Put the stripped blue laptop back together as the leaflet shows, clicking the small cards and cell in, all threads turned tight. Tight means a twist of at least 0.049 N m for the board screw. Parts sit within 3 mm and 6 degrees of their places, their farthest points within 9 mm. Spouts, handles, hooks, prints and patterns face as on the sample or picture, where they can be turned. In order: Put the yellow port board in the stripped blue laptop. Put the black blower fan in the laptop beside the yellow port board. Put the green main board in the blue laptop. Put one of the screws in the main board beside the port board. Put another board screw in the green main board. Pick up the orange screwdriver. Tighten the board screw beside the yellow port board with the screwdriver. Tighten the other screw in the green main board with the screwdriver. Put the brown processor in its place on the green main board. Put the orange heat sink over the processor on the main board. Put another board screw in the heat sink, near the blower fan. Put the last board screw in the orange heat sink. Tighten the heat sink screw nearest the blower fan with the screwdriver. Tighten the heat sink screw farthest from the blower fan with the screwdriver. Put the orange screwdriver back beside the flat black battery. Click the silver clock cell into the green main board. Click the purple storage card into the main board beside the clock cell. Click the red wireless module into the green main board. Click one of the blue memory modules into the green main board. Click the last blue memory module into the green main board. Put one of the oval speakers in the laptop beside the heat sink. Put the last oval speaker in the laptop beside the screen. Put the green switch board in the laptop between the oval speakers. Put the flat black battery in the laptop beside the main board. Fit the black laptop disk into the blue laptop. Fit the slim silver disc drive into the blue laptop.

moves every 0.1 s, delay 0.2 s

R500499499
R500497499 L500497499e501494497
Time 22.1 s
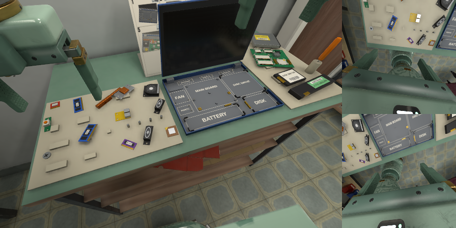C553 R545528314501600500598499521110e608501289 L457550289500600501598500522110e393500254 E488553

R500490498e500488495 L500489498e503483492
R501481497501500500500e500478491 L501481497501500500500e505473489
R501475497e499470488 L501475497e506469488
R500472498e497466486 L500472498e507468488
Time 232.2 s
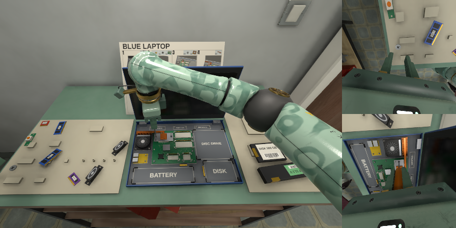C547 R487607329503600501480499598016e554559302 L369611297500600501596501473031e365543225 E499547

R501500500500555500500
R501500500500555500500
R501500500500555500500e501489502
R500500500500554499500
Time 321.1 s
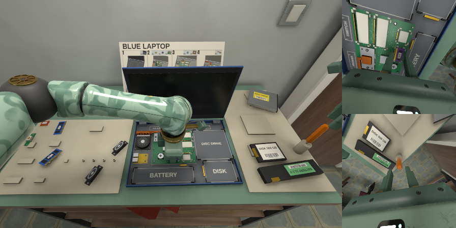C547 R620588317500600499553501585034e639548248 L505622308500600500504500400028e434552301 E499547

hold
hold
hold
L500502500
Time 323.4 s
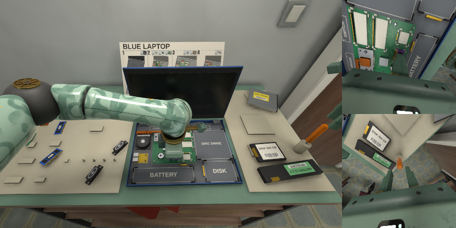C547 R620588317500600499553501585034e639548249 L505625309500600501504501400000e435554301 E499547

L498495500
L494485501
L483477504
L470476508
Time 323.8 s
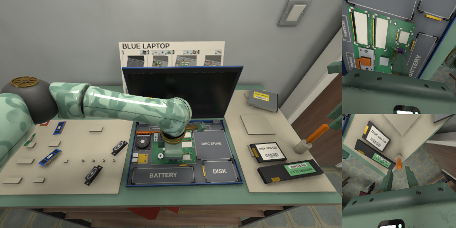C547 R620588317500600499553501585034e639548248 L504623308500600500504500400000e434553301 E499547

L457481513500499500500
L448489516500499500539
L442495517500499500500
L441498517500498500500
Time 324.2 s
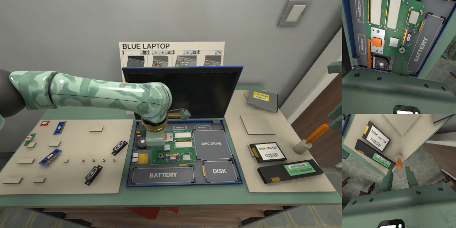C547 R620588317500600499553501585034e639548248 L489614313501600501505501400002e422546299 E499547

L441499517
L441500517499499501500
L441500517500498501500
L441500517
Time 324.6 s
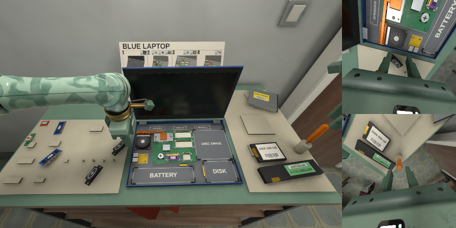C547 R620588317500600499553501585034e639548248 L467613319501600501506501400039e401546290 E499547

L441500517500499501500
L440500517500499500500
L441500518500498500500
L441500518
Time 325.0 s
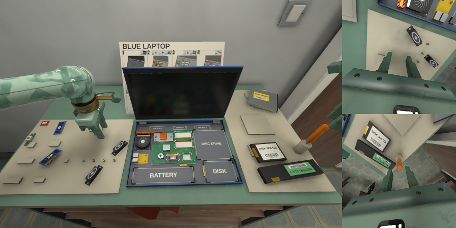C547 R620588317500600499553501585034e639548248 L438613328501600501509501400039e388546279 E499547

L441500517500499501500
L441500517500499501500
L441500518501498501500
L442500518
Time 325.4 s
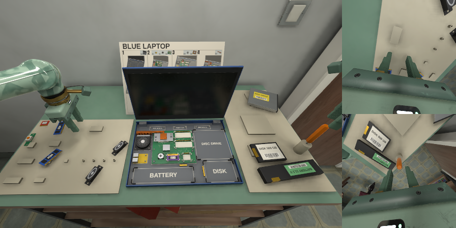C547 R620588317500600499553501585034e639548248 L412613335501600500511500401039e381547271 E499547

L442501518
L443503517500499501500
L447509516500498501500
L454515515
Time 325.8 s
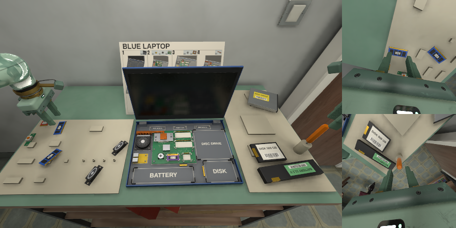C547 R620588317500600499553501585034e639548248 L386614342501600500512500401039e380548270 E499547

L468517511
L481516507501500501500
L492512504
L498507502
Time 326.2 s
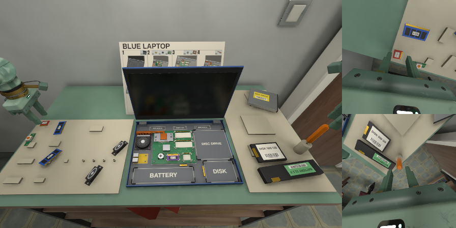C547 R620588317501600499553501585034e639548248 L368620347501600500514500401039e388553278 E499547

L501503501
hold
hold
hold
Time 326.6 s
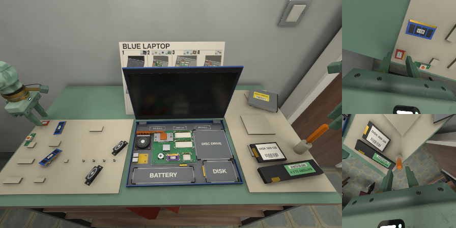C547 R620588317500600499553501585034e639548248 L367623348500600501514501401039e391555281 E499547

hold
L500502500
L500505500500501500500
L500508500
L500509500500501500500
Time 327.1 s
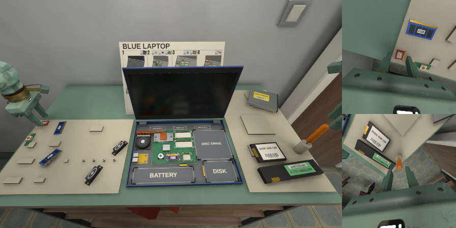C547 R620588317500600499553501585034e639548248 L367624348500600501514501401039e391555281 E499547

L500507500
L500504500
hold
hold
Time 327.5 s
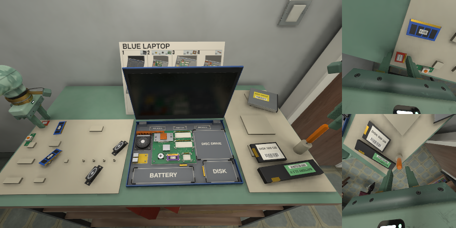C547 R620588317500600499553501585034e639548248 L367627348500600501513501401039e393557282 E499547

hold
L500501500500500500461
hold
hold
hold
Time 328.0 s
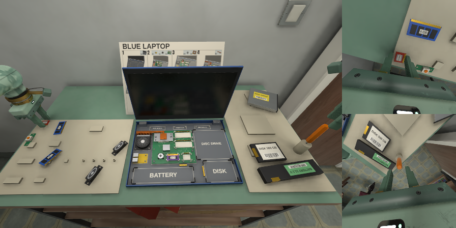C547 R620588317500600499553501585034e639548248 L367627348500600500513500401026e393557282 E499547

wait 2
L500499499
L500495499
L501489499
L505483499e490488493
